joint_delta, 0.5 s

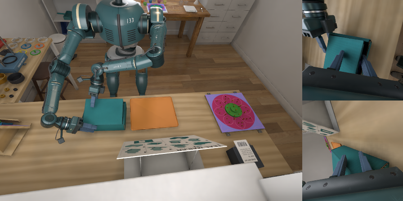R joints 57 24 -49 37 110 -80 -7, 591 -157 51, -1 83 -55, 1 -55 -83, 35. L joints 87 -4 -104 88 58 -63 10, 450 -161 107, 43 -27 -86, -89 0 -45, 48. Torso joints 364. Base. Camera 929 102 774, -59 9 -80, 7 100 6

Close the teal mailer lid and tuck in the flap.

R505494502482502492493495 L493505512487538505472522
